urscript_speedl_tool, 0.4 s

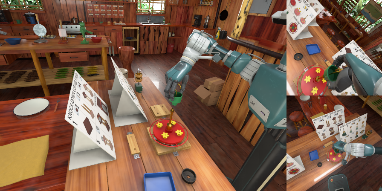R 152 328 547, 0 100 -1, -79 -1 -62, 46, tips 15 14 124, 24 75 126, 6 75 125, -10 43 56, -22 42 51. Base. Camera 593, 2 52 85, 100 -4 0

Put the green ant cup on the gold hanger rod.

speedl(in_tool([-0.002, 0.005, 0.020, 0.00, 0.00, 0.00]), a=5)
rq_move(172)
set_thumb([0.000, 0.000, 0.000])
set_index([0.000, 0.000, 0.000])
set_middle([0.000, 0.000, 0.000])
set_ring([0.000, 0.000, 0.000])
set_little([0.000, 0.000, 0.000])
set_base([0.000, 0.000, 0.000])
